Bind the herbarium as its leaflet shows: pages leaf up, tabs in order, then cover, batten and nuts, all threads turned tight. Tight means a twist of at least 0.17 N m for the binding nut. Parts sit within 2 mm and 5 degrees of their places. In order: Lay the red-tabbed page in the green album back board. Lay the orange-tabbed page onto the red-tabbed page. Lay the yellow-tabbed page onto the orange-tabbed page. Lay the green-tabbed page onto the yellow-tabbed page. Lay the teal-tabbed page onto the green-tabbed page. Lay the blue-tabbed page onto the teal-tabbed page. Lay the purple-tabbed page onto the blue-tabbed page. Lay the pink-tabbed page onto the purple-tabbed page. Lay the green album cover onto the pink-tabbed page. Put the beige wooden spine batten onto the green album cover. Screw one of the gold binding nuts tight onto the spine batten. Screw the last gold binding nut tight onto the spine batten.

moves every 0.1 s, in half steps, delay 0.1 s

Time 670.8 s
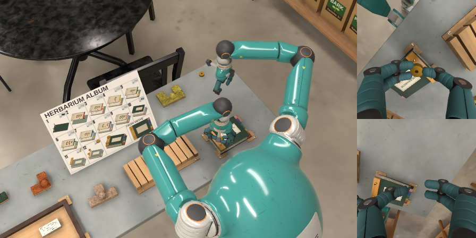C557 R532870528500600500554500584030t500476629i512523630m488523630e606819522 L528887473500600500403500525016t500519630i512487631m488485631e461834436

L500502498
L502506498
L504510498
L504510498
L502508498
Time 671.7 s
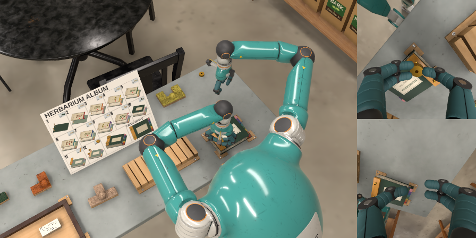C557 R532870528500600500554500584030t500476629i512523630m488523630e606819522 L529891472500600500403500525016t500519630i512487631m488485631e462836436

L500510498
L500510500
L500510500
L500510500
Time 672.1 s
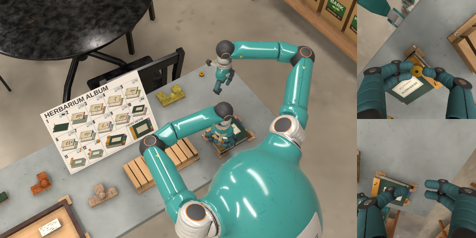C557 R532870528500600500554500584030t500476629i512523630m488523630e606819522 L529893472500600500403500525016t500519630i512487631m488485631e462838436

L500510500
L500510500
L500510500
L500498500
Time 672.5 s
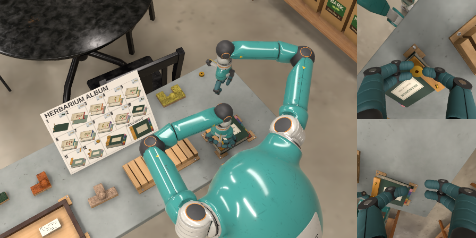C557 R532870528500600500554500584030t500476629i512523630m488523630e606819522 L529895472500600500403500525016t500519630i512487630m488485630e462839436

hold
hold
hold
L500500500
hold
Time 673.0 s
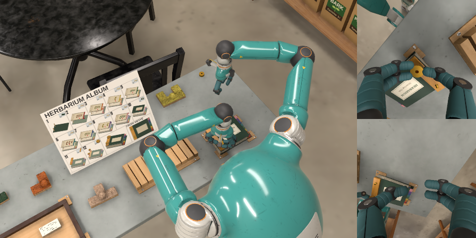C557 R532870528500600500554500584030t500476629i512523630m488523630e606819522 L529895472500600500403500525016t500520630i512487630m488485630e462839436

hold
L500502500
L500504500
L500504500
hold
L500504500
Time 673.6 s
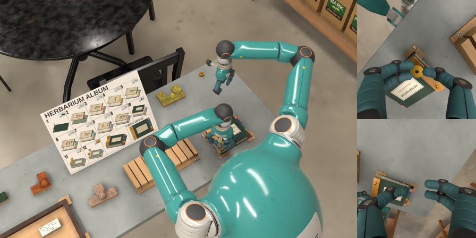C557 R532870528500600500554500584030t500476629i512523630m488523630e606819522 L529895472500600500403500525016t500520630i512487630m488485630e462839436

L500504500498500500500
L498502500
L498498498
hold
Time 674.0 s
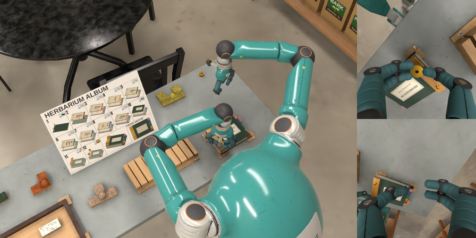C557 R532870528500600500554500584030t500476629i512523630m488523630e606819522 L529895472500600499403500525016t500520630i512487630m488485630e462839436

L500502500
hold
L500504500
L500504500
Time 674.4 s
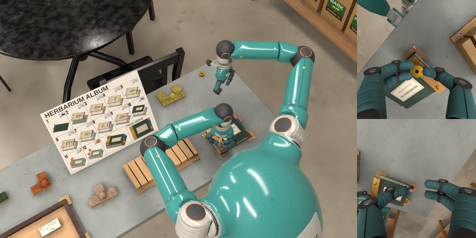C557 R532870528500600500554500584030t500476629i512523630m488523630e606819522 L529896472500600499403500525016t500520630i512487630m488485630e462839436

L500504500
hold
L500504498
hold
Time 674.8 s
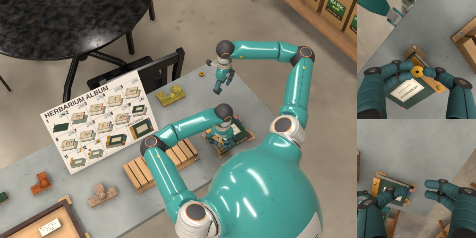C557 R532870528500600500554500584030t500476629i512523630m488523630e606819522 L530896472500600500403500525016t500520630i512488630m488485630e463839436

L500504500500500498500
L500506500498500498500
L500504500
L498502500498500500500
hold
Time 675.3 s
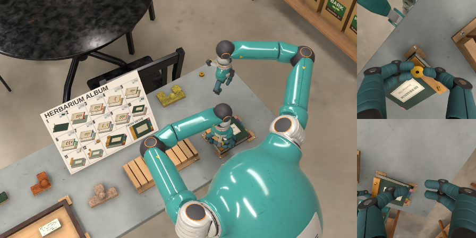C557 R532870528500600500554500584030t500476629i512523630m488523630e606819522 L530896472501600499403502525016t500520630i512488630m488486630e462840436

L500502500500500498500
L500500500500500500500
hold
hold
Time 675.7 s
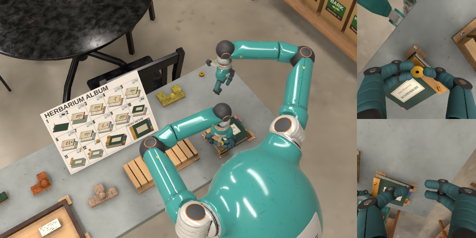C557 R532870528500600500554500584030t500476629i512523630m488523630e606819522 L530896472502600498403502525016t500520630i512488630m488485630e462840436

hold
hold
L500500500500546500500
L500500500502592500500
L500500500502606500500
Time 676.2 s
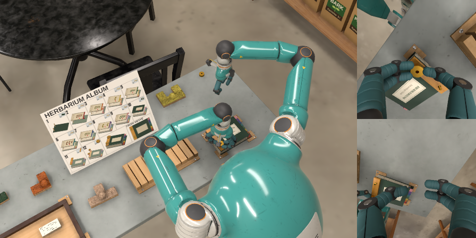C557 R532870528500600500554500584030t500476629i512523630m488523630e606819522 L529896472501600498408502539016t500520630i512487630m488486630e462840436

L500500502500608500500
L502500502500608500500
L502500502502608498500
L502500502502608498500
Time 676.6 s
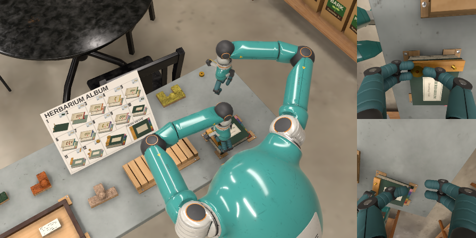C557 R532870528500600500554500584030t500476629i512523630m488523630e606819522 L529896472499600497465502594016t500520630i512487630m488486630e463837437

L502500502502608500500
L502502500502608500500
L502502500502608500500
L504500500500608500500
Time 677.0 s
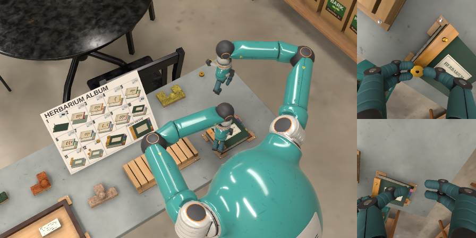C557 R532870528500600500554500584030t500476629i512523630m488523630e606819522 L529896473498600499546502589016t500520630i512487630m488486630e464835437

L504500500500608498500
L504502500502608498500
L504502498502608498500
L504502498500608500500
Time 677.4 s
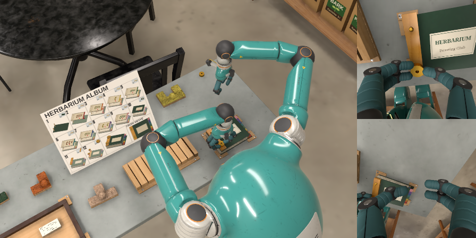C557 R532870528500600500554500584030t500476629i512523630m488523630e606819522 L529896473497600501596502527017t500520630i512487630m488485630e463834437

L504502496500608500500
L504502496502610498500
L504502496500610498500
L502502494500608500500
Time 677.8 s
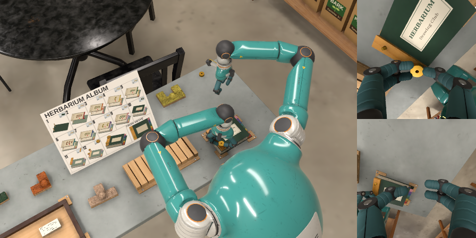C557 R532870528500600500554500584030t500476629i512523630m488523630e606819522 L530896473499600503585503447017t500520630i512487630m488485630e463832437

L502502494500608498500
L502502494500608498500
L500502494500608500500
L500502494500608500500
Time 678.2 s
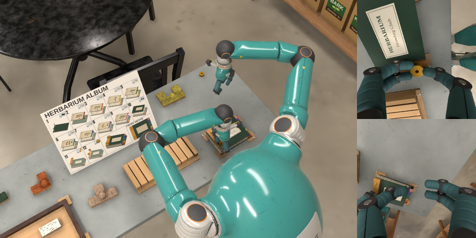C557 R532870528500600500554500584030t500476629i512523630m488523630e606819522 L530897473501600503519502402017t500520630i512487630m488485630e462832437

L498502494500608500500t500495497i500504498m500506496
L498502494500608500500t500498499i500501499m500502499
L498502496500594500500t500501500i500499500m500499500
L498502496500516500500t500503500i500498500m500498500
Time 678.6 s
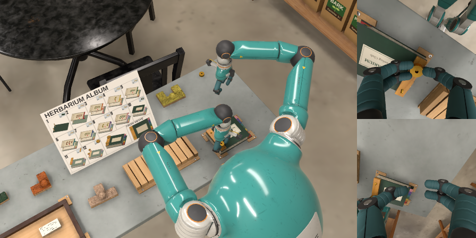C557 R532870528500600500554500584030t500476629i512523630m488523630e606819522 L530897472502600501441502420017t500519630i512486630m488484630e462831437

L500502498498434500500t500504500i500497500m500497500
L500502500498398500500i500497500
L500500500498392500500t500501500
L500500500498392500500
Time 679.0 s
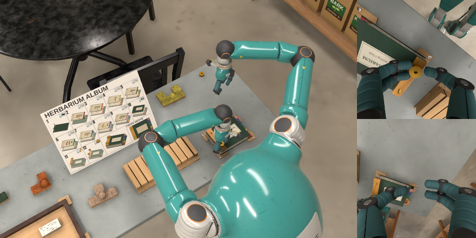C557 R532870528500600500554500584030t500476629i512523630m488523630e606819522 L530897472502600501464502407023t500523630i512484631m488481630e462832436

L500500502500392500500
L500500502500392502500
L500500500498392502500i500498500
L500500502498392500500t500499500m500499500
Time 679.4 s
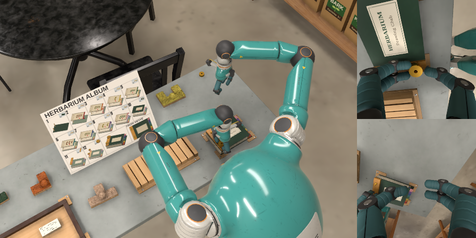C557 R532870528500600500554500584030t500476629i512523630m488523630e606819522 L530897472500600503545502411024t500523630i512482631m488481630e462832437

L500500502500392500500i500498500
L500500502500392500500
L498500502498392500500t500499499
L498502500498392500500
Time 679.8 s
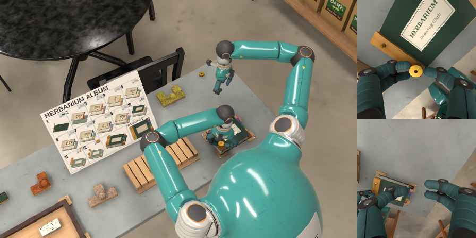C557 R532870528500600500554500584030t500476629i512523630m488523630e606819522 L530897473499600502596502472025t500522630i512480631m488480630e463833437

L498502500500392502500
L498500500500392502500
L500500500498392500500
L500502500498390500500
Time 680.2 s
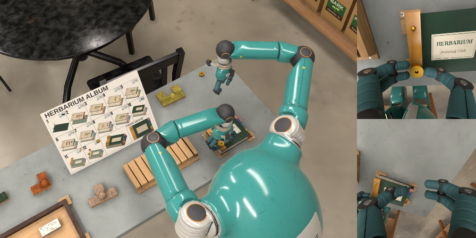C557 R532870528500600500554500584030t500476629i512523630m488523630e606819522 L529897473497600501586502552024t500522629i512480631m488480630e464834437

L498502500498390500500
L498500500500392500500
L500500500500392502500
L500500498498392502500
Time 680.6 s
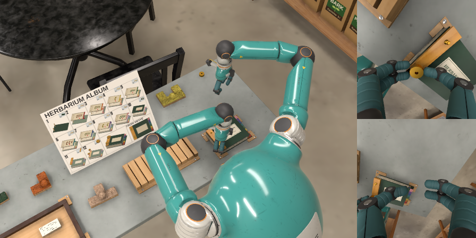C557 R532870528500600500554500584030t500476629i512523630m488523630e606819522 L529897473498600498519502598024t500522629i512480631m488480630e463836437

L500500498498392500500
L500500498500392500500
L500500500500392500500
L500500500498392500500
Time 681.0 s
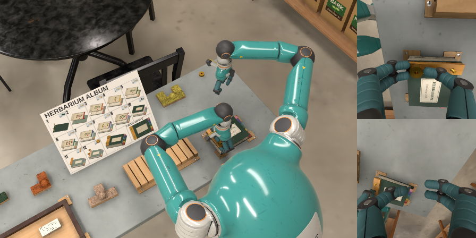C557 R532870528500600500554500584030t500476629i512523630m488523630e606819522 L529897472500600498440502580024t500522629i512480631m488480630e463838437

L500500498498392500500t500496500i500504500m500504500
L500500498498392500500t500495500i500505500m500505500
L500500500498400500500i500505500
L500500500500438500500t500501500i500505500m500499500
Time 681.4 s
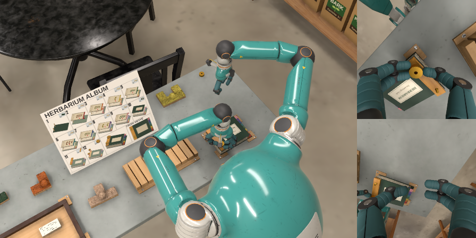C557 R532870528500600500554500584030t500476629i512523630m488523630e606819522 L529897472502600498401502510019t500519629i512483631m488482631e462840436

Li500501500m500501500
Lt500498499i500502499m500503499
L500502502500500500500t500495498i500503498m500506498
L498502502500506500500t500497498i500502498m500504498
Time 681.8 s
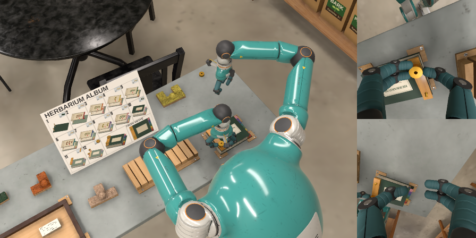C557 R532870528500600500554500584030t500476629i512523630m488523630e606819522 L530897472503600499401502483018t500519629i512485631m488482631e462841436

L498500502500546500500t500497498i500502498
L500500502500588500500t500496498i500503498m500504498
L502500502502606500500
L502498502502608500500t500495498i500504499m500504498
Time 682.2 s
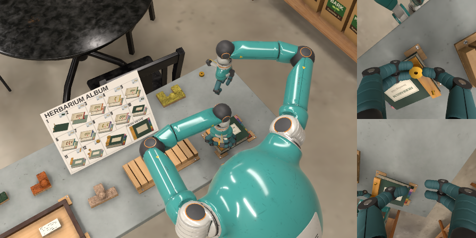C557 R532870528500600500554500584030t500476629i512523630m488523630e606819522 L529897472502600498402502517016t500518629i512486630m488484630e462840436

L504498502500608500500i500504498m500505497
L504498502500608500500t500494497i500505498m500506497
L506498502502608498500
L506498502502610498500t500492497i500506498m500507497
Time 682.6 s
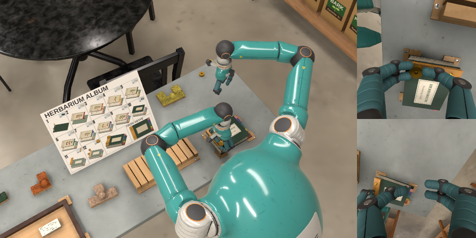C557 R532870528500600500554500584030t500476629i512523630m488523630e606819522 L529897473499600497446502584016t500518629i512486630m488484631e463838437

L508500502502610498500
L508500500502608500500
L510498499502608500500
L510498499502610498500
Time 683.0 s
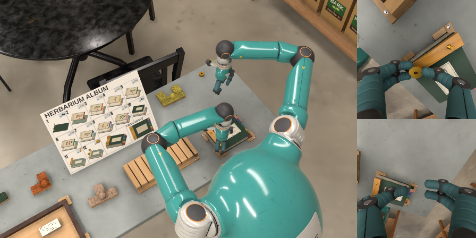C557 R532870528500600500554500584030t500476629i512523630m488523630e606819522 L529897473498600498525502597015t500517629i512485630m488484631e464836437

L510500499500610498500
L510500497500608498500
L508498495502608498500
L508498495502610498500
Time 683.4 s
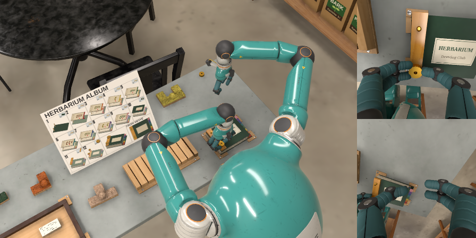C557 R532870528500600500554500584030t500476629i512523630m488523630e606819522 L530897473497600500588503547015t500517629i512485631m488484631e465834438

L506500494500610500500
L506500492500610500500
L504500492500610498500
L504500492500608498500
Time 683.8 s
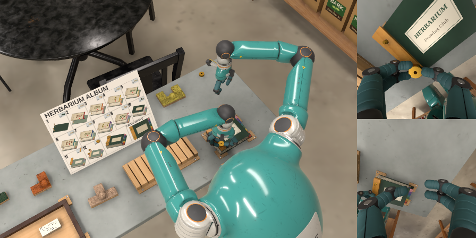C557 R532870528500600500554500584030t500476629i512523630m488523630e606819522 L530897473498600502594503466015t500517629i512485631m488483631e464833438

L502500492500608498500
L500500492500608498500
L500500494502610500500
L500498494502610500500
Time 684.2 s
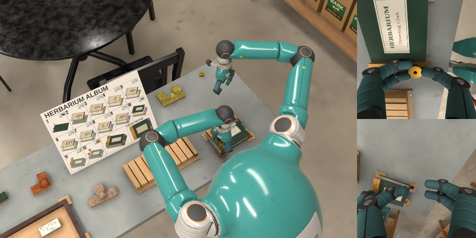C557 R532870528500600500554500584030t500476629i512523630m488523630e606819522 L530897472501600503539502408015t500516629i512485631m488483631e462832437

L498498496500608500500
L498498496500608500500t500496497i500506497m500506497
L498498498500608500500t500498499i500502499m500502499
L498498500500594500500t500501500i500499500m500499500
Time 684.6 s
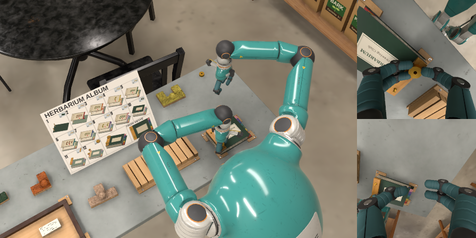C557 R532870528500600500554500584030t500476629i512523630m488523630e606819522 L530897472502600501458502409015t500517629i512485631m488483631e461831436

L500498498500518500500t500502500i500497500m500498500
L502500498500436500500t500503500i500496500m500497500
L502500498500398500500t500503500i500496500m500497500
L502500498498392500500
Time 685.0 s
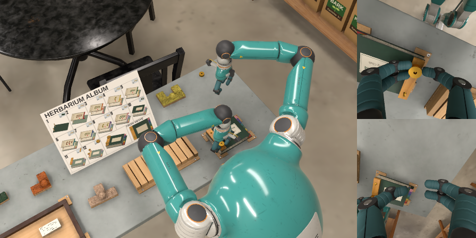C557 R532870528500600500554500584030t500476629i512523630m488523630e606819522 L530897472502600501445502416020t500519630i512483631m488480632e461831436

L502500500498392500500m500499499
L504500502498392502500
L504500502500392502500
L504500500500392500500
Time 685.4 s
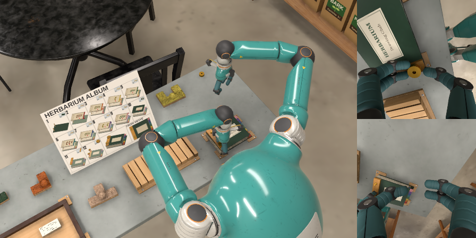C557 R532870528500600500554500584030t500476629i512523630m488523630e606819522 L530897472501600502525502403025t500521630i512480631m488478631e462832437

L502500500498392500500
L502500502498392500500m500501500
L502500502500390500500
L500498502500392500500
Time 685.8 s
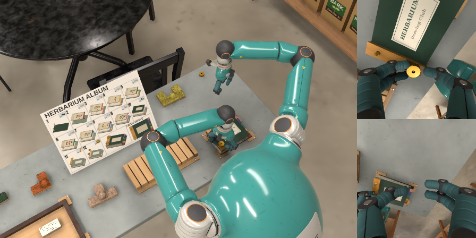C557 R532870528500600500554500584030t500476629i512523630m488523630e606819522 L531897472499600502588502453025t500521630i512480631m488478631e464833437

L500498502498392500500
L500500502498392502500i500501499
L500500502498392502500
L500500502500392500500i500502499
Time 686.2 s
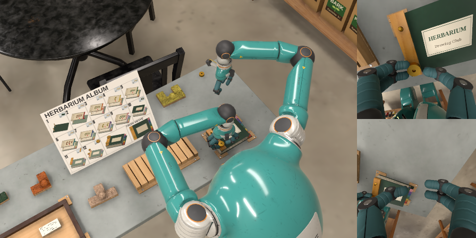C557 R532870528500600500554500584030t500476629i512523630m488523630e606819522 L531897473498600500594502533025t500521630i512479631m488478631e465834438

L500500500500392500500
L498500500498392500500
L498500502498392500500
L498498502498390502500
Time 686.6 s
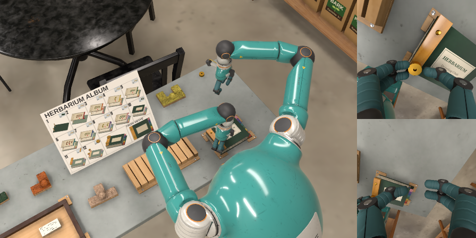C557 R532870528500600500554500584030t500476629i512523630m488523630e606819522 L531897473498600499540502592025t500521630i512480631m488479631e465835438

L498498500498390502500
L498500500500392500500e494516496
L498500500500392502500i500499500
L498500498498392502500m500501500
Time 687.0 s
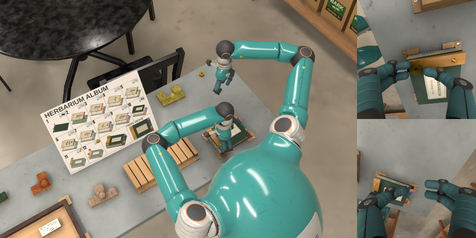C557 R532870528500600500554500584030t500476629i512523630m488523630e606819522 L530897473500600498459502591024t500521630i512481631m488479631e464837437

L498500498498392500500
L498500498500392500500t500496500i500505500m500505500
L500500496500392500500t500495500m500506500
L500500496498400500500t500500499i500505500
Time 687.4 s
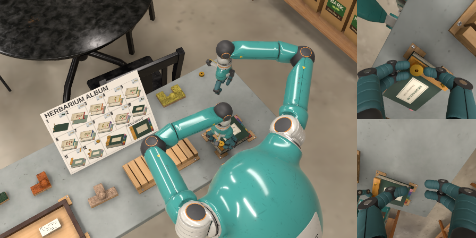C557 R532870528500600500554500584030t500476629i512523630m488523630e606819522 L530897473501600498405502531023t500521630i512481631m488480631e463839436

L502500498498438500500i500505500m500506500
L502500500500478500500t500501499i500505500m500501499
Li500505500
Lt500497499i500501499m500502498
